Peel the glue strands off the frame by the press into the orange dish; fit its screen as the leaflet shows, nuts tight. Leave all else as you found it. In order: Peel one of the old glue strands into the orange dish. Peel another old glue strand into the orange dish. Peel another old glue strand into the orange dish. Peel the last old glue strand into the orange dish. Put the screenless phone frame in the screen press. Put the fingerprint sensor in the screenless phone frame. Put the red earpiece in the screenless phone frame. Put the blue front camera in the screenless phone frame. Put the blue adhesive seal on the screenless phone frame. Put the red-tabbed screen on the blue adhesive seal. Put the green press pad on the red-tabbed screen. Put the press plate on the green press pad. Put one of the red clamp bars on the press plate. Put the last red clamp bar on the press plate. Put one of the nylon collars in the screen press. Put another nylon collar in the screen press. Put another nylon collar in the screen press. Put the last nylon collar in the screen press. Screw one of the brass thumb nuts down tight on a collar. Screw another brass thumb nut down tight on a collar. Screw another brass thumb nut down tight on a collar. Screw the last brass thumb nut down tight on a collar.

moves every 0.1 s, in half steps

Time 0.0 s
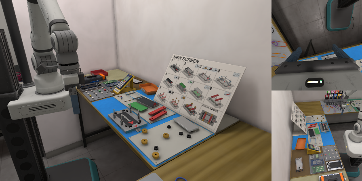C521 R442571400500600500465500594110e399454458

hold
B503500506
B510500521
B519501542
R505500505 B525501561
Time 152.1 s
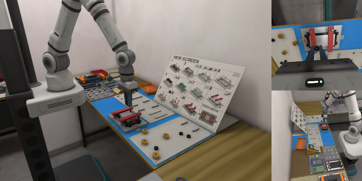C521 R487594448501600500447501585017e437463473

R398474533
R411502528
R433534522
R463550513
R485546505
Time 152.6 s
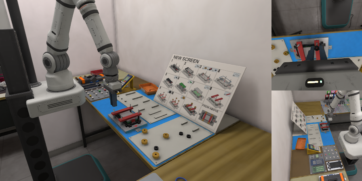C521 R470599454501600500447501585017e429458476

R498528500
hold
hold
hold
R500502500
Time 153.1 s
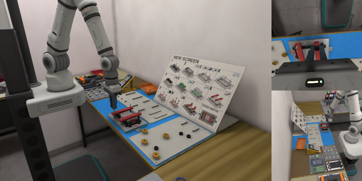C521 R470601454501600500447501585017e432460474

R500506500
R498508500
R500510500
R500510500
R500510500
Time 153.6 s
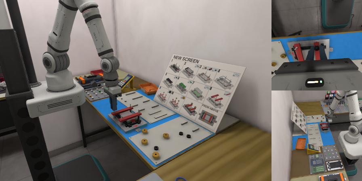C521 R469604454501600500447501585017e434461473

R500510500
R500510500
R500510500
R500510500
R500510500
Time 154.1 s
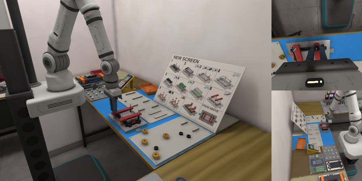C521 R469606454501600500447501585017e436462472

R500510500
R500508500
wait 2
R500500500
hold
R500500500500500500510
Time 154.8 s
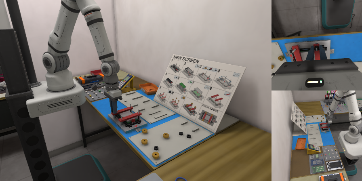C521 R469608454501600500447501585017e437463471

hold
hold
hold
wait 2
R500480498
R505458495500500500503
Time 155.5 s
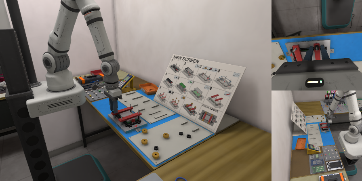C521 R470605454501600500447501585027e436463472

R519444477
R537448454
R556470431
R567492419
R570510412
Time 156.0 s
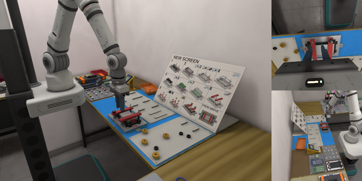C521 R481597440500600500447500585030e434462470

R572516410
R572516412
R572516412
R572516412
R572518412
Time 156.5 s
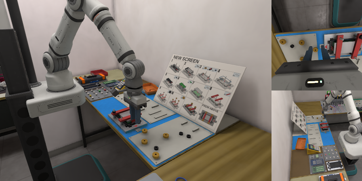C521 R499601417500600500447500584030e445475457

R572516412
R572518412
R569520416
R562526422
R543530445
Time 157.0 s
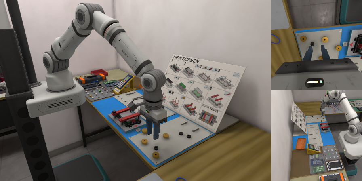C521 R515607397500600500447500585030e455493445

R524530470
R510520492
R502508498
hold
hold
hold
